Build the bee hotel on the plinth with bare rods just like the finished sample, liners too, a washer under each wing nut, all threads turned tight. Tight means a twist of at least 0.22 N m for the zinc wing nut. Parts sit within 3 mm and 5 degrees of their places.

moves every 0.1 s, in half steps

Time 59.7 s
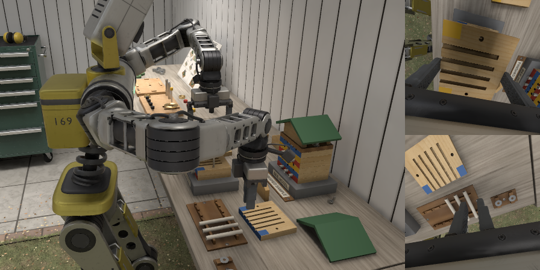C524 R530637452500600500513500401018e488569395 L506621533500600500597499525109e489557603

L488488492
L470486481
L450492470
L439498466e507478470
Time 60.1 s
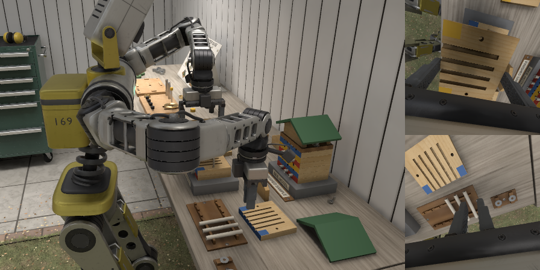C524 R530637452500600500513500401018e488569395 L498619528500600500597500525109e489555600

L439500464e507476468
L446500469
L455498473
L473498484
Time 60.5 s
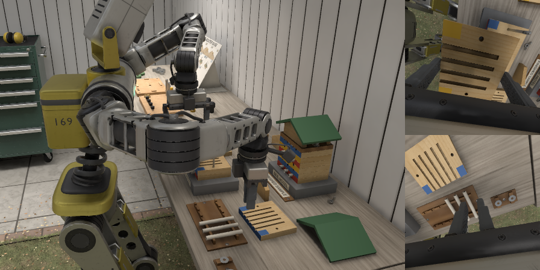C524 R530637452500600500513500401018e488569395 L488619522500600500597500525109e491551594

hold
L500500500
hold
L504500501
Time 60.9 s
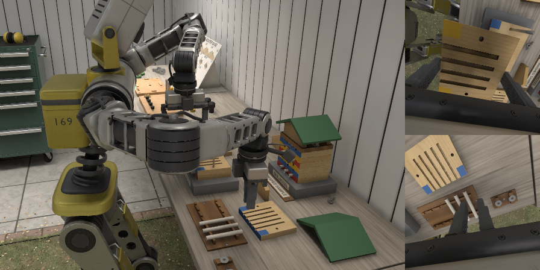C524 R530637452500600500513500401018e488569395 L487619522500600500597500525109e491551593

L518500511500498500500
L536500522
L548498530
L554498533
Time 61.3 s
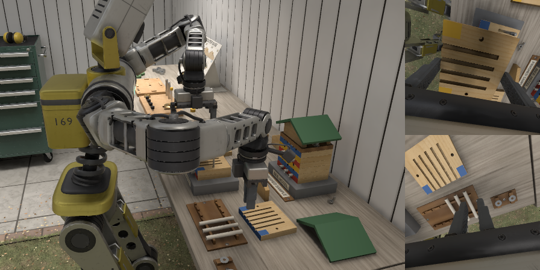C524 R530637452500600500513500401018e488569395 L495619527500600500597500526109e490553597

L557500535
L554500533
L541504527
L527510518
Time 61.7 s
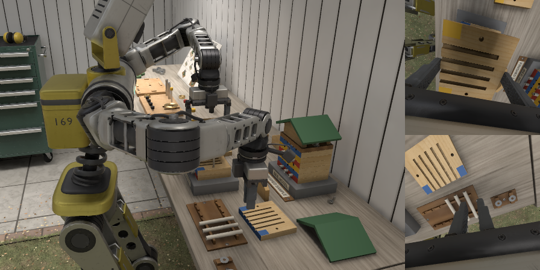C524 R530637452500600500513500401018e488569395 L505620533500600500597500526109e488557603

L514516508
L504516501
L500510500
hold
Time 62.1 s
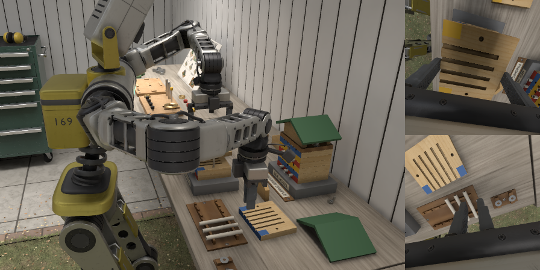C524 R530637452500600500513500401018e488569395 L507623534500600500597500526109e489559603

hold
L500520500e502500498
L500544500
L500564500
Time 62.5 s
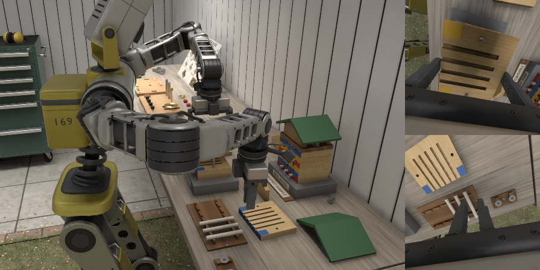C524 R530637452500600500513500401018e488569395 L507629534500600500597500526109e489560603

L500572500
L498570500
L498562500
L500544500
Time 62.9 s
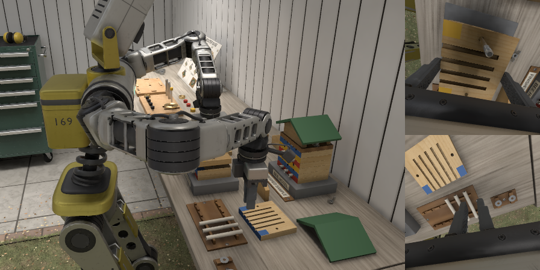C524 R530637452500600500513500401018e488569395 L507643534500600500597500526109e492567602

L500528500500498500510
hold
hold
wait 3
L501502492
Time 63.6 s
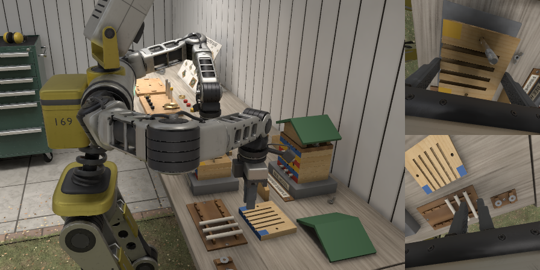C524 R530637452500600500513500401018e488569395 L507645534500600500596500526110e493569601

L503500483
L506498475
L509494468
L505492481
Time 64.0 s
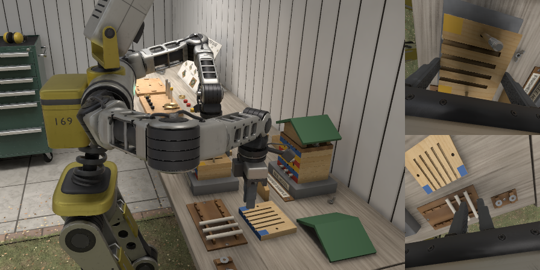C524 R530637453500600500513500401018e488569395 L507645532499600502596500526110e495569598

L500492498
L496492513
L496488521
L495470517
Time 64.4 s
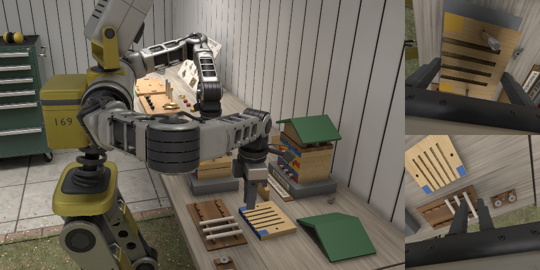C524 R530637452500600500513500401018e488569395 L507644532500600500597500526110e493569600

L498444513e484466513
L505414515e475452519
L513396528e466452526
L526410554
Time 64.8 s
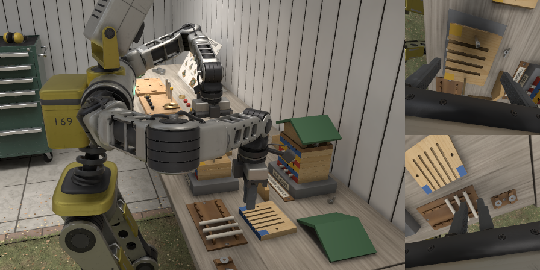C524 R530637452500600500513500401018e488569395 L508627537500600500596500526110e488560605

L536440581500498500500
L546480602500496500500
L552510611
L552534613502496502500
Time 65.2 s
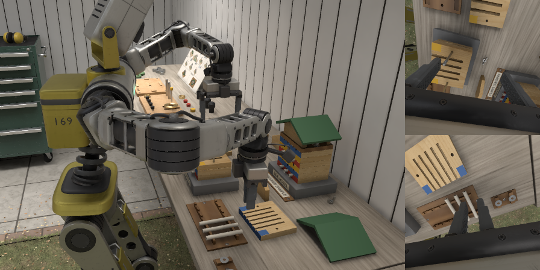C524 R530637452500600500513500401018e488569395 L517621557500600499596500528110e478562617

L552546611e464528539
L552550611500498500500
L551550609500498498500
L551550609502496498500
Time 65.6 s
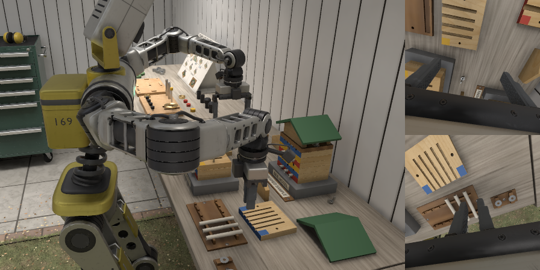C524 R530637452500600500513500401018e488569395 L528631580500600499595500530110e471569624

L551552609502496500500
L549552607
L551550607500498500500
L551550605500498498500
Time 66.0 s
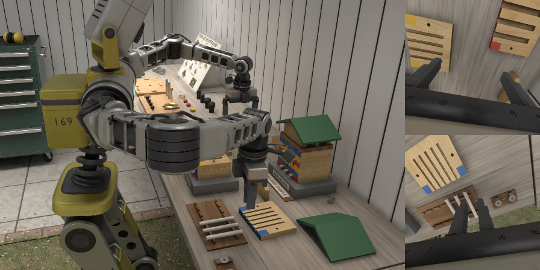C524 R530637452500600500513500401018e488569395 L539642604499600499595501532110e471575625

L548550601502498498500
L547550595502496498500
L543548586
L536544565
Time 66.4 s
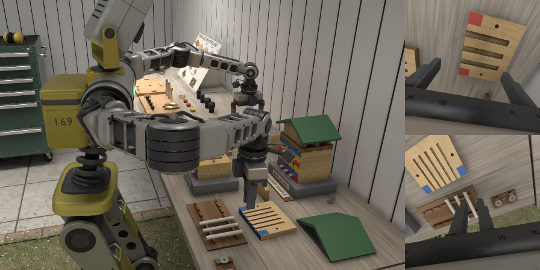C524 R530637452500600500513500401018e488569395 L548653625500600500594501535110e478582621

L526536544
L516520520
hold
hold
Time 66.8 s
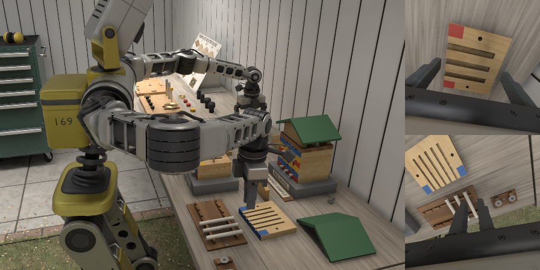C524 R530637452500600500513500401018e488569395 L551658631500600500594500534110e483587617

hold
L504506499492498501500
L508512499482498501500
L510516498476500502500
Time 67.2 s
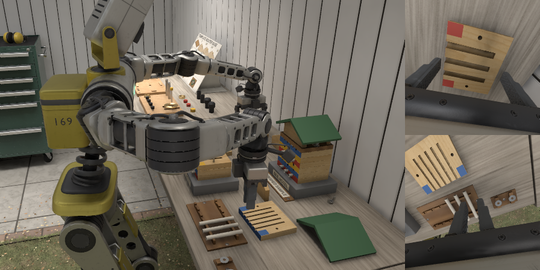C524 R530637452500600500513500401018e488569395 L552659631500600494594503535110e485589614

L506516499482500501500
L501518496
L498514500
L494508501
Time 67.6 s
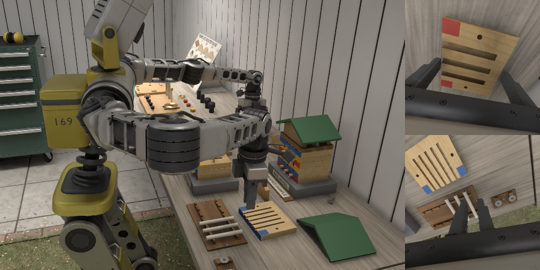C524 R530637452500600500513500401018e488569395 L553662630499599485594506535110e490594607

L492504499502500498500
L494502499501500494500
L494504499503500493500
L496506499507500495500
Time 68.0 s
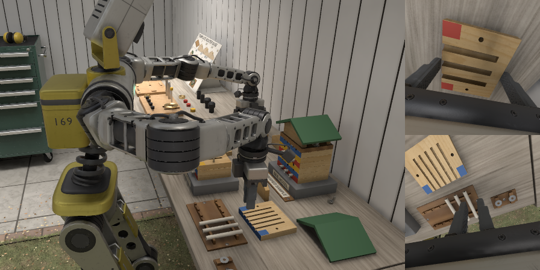C524 R530637452500600500513500401018e488569395 L552663630502599487594502535110e484592615

L498510498514500500500
L498510498521500504500
L500504500519500505494
hold
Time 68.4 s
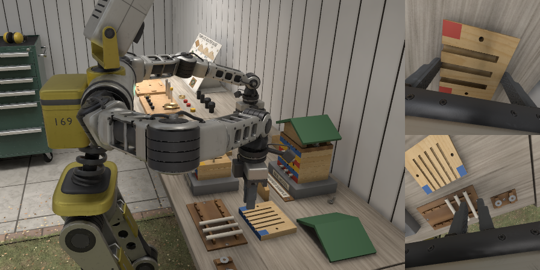C524 R530637452500600500513500401018e488569395 L551664630501600499594500535110e482590616

L500500500502500502494
hold
hold
hold
L497476494e493478507
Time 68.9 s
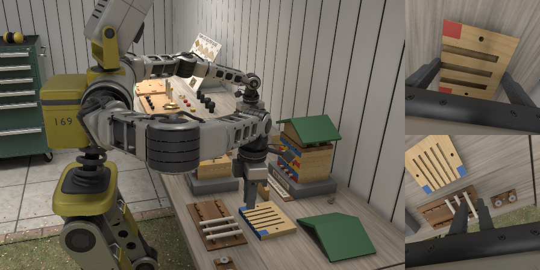C524 R530637452500600500513500401018e488569395 L551664630500600500594500535109e483590616

L493448483e485462519
L482422456e467446530
L468412432
L460414411500502500500
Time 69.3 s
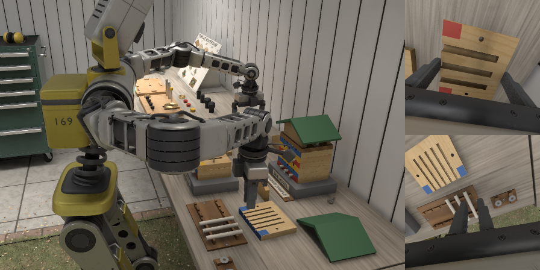C524 R530637452500600500513500401018e488569395 L547649621500600501594499535109e477579622

L454430400500504500500
L451438393
L450444389498504502500
L450448387
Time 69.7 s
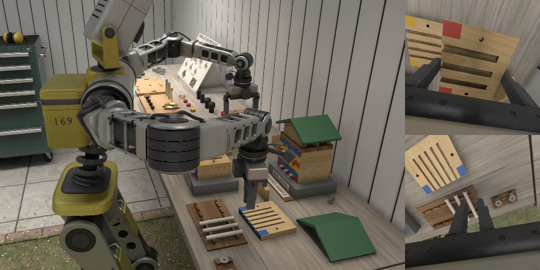C524 R530637452500600500513500401018e488569395 L537636599501600501595499532109e470572626

L450450387e503468491
L448450387498504500500e508464486
L448450385
L450450385500504500500
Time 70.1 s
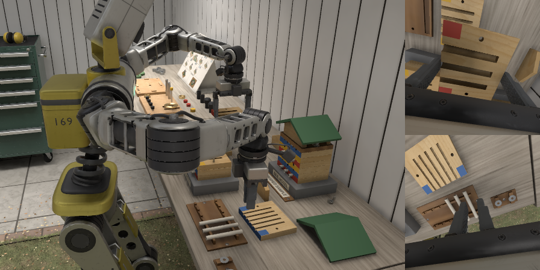C524 R530637452500600500513500401018e488569395 L526625575501600500595499530109e472565623

L450452385
L450454387498504502500
L450458389
L453470390498504500500e538460441
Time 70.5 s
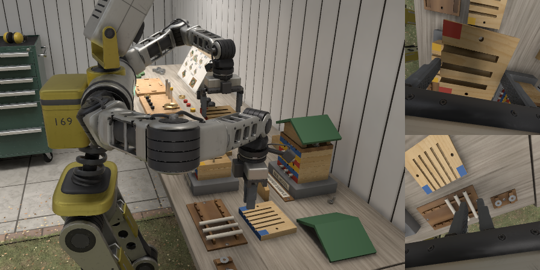C524 R530637452500600500513500401018e488569395 L515616552500600501596500528109e480558614

L454484398
L464510421
L477532447
L490544475
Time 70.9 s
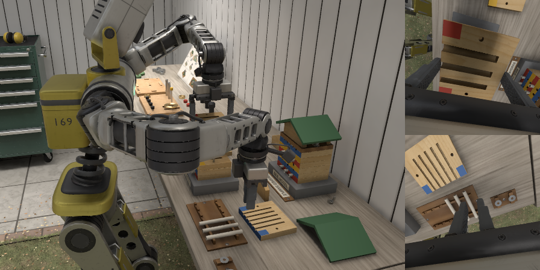C524 R530637452500600500513500401018e488569395 L507617534500600501596500527109e487554603

L497542492500502500500
L500526500
L500512500
hold
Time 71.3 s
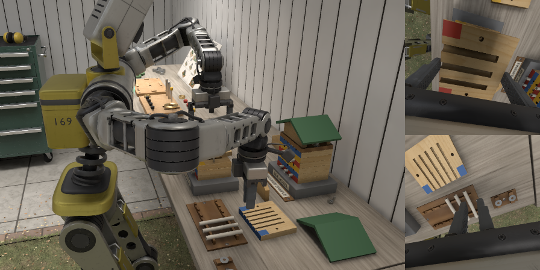C524 R530637452500600500513500401018e488569395 L507621533501600501596499527109e488556602

hold
L495500497
L486490492
L468488481
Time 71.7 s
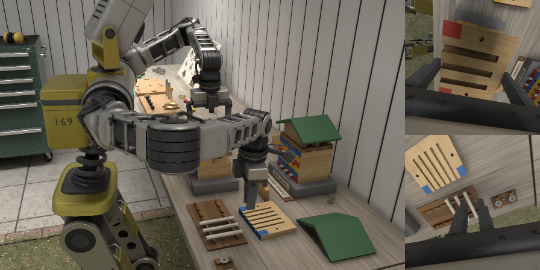C524 R530637452500600500513500401018e488569395 L505620532500600501597500526109e488556602

L452492470
L443498463
L441500462e509478468
L446500467e507478468
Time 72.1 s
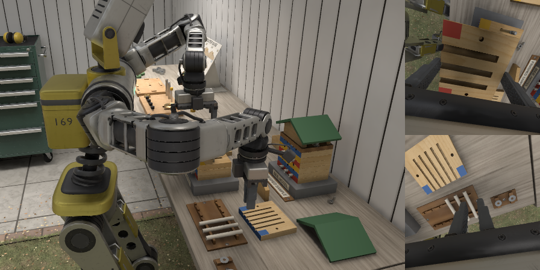C524 R530637452500600500513500401018e488569395 L493620525500600501597499526109e490552596

L455498473
L473498484
L491500493
hold
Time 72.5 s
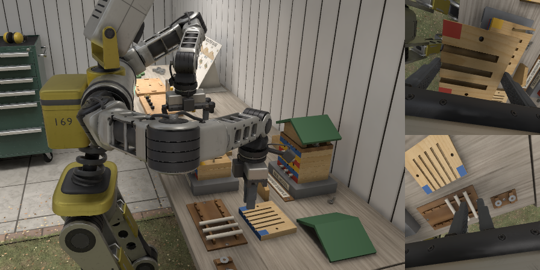C524 R530637452500600500513500401018e488569395 L488620522500600501597500526109e491550592

hold
L518500511
L536498522
L546498531
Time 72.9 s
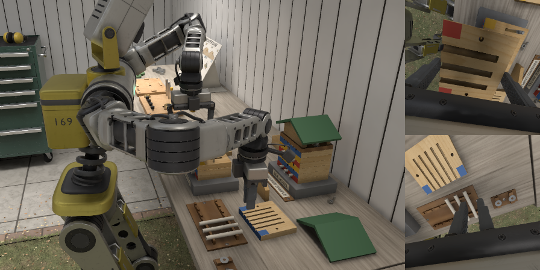C524 R530637452500600500513500401018e488569395 L493620525500600500597500526109e490551595

L551498534
L555500535
L553500534500500500500
L541504525
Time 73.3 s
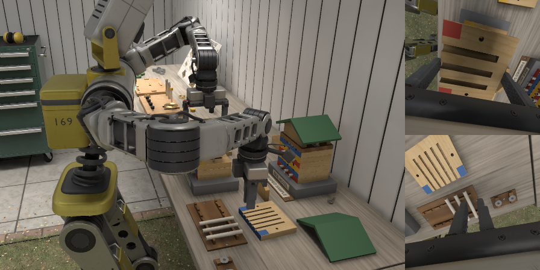C524 R530637452500600500513500401018e488569395 L504620532500600500597500526109e489555601

L527508518
L514514510
L505514503
L500510500
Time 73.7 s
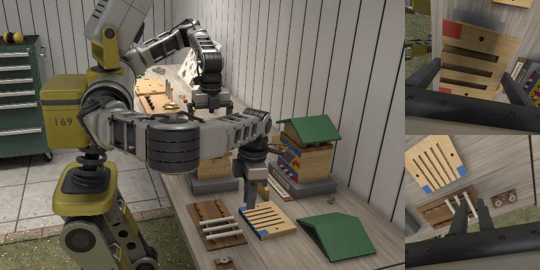C524 R530637452500600500513500401018e488569395 L507623534500600500597500526109e489557602

hold
hold
hold
L500526498
L500554498e510518498
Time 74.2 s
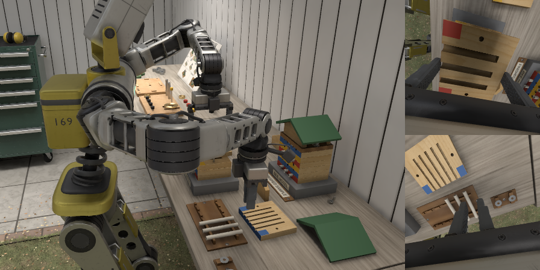C524 R530637452500600500513500401018e488569395 L507625533500600500597500526109e489558602

L498572500e513528496
L498572500498500500500e512532500
L498556500
L500536500500500500510
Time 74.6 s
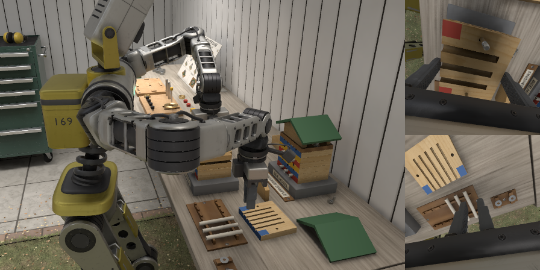C524 R530637452500600500513500401018e488569395 L506639534500600500597500526109e492564602

L500516500
hold
L500502500
hold
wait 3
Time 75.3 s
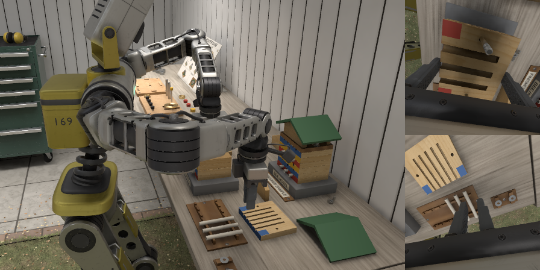C524 R530637452500600500513500401018e488569395 L507641534500600500597500526110e492565601

R490516500 L503498491
R479536498500502500500 L505498481
R469558495500504500500 L505496473
R464570494500506500500 L507494470
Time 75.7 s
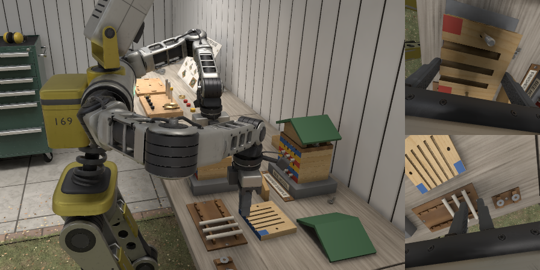C524 R526644452500600500511500401018e487572394 L507641531500600501597500526110e494565598

R471564495 L504492485
R483546497 L497494507
R492524499 L494494521
L492492526
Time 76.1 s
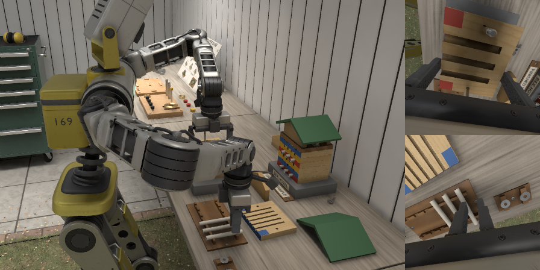C524 R522654451500600500509500400018e487576393 L507640531500600500597500525110e493565599

L495474517
L498450513
L509426517
L520416531500502500500
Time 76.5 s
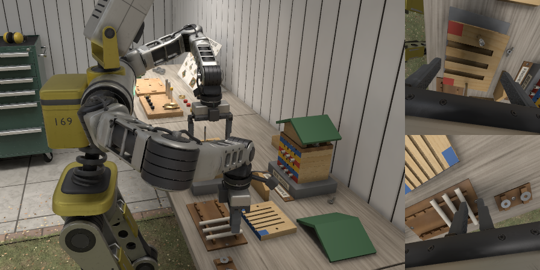C524 R522654451500600500509500400018e487576393 L507630535500600500597500526110e490561603

L539432558500504500500e460476541
L553456582500504500500
L562486599500504500500
L564506602500506500500
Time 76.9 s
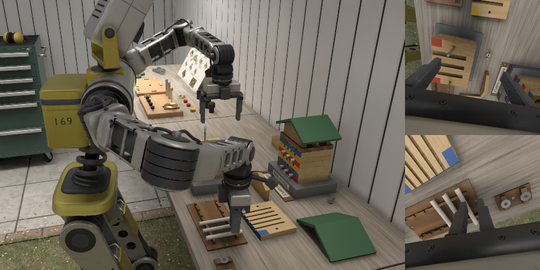C524 R522654451500600500509500400018e487576393 L517620551500600499597500523110e481559613

L564520602502506500500
L564528601502506500500
L564534599502506500500
L559536593500506500500e494520511
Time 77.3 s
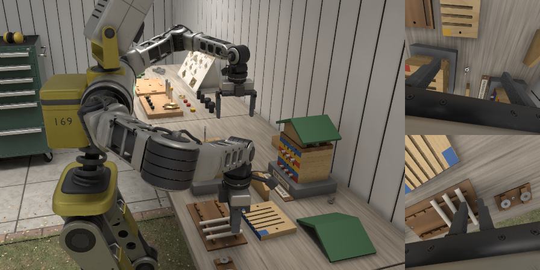C524 R522654451500600500509500400018e487576393 L531625572500600500598500519110e477566619

L555540586500506500500
L550544577
L536546557502504498500
L522540533
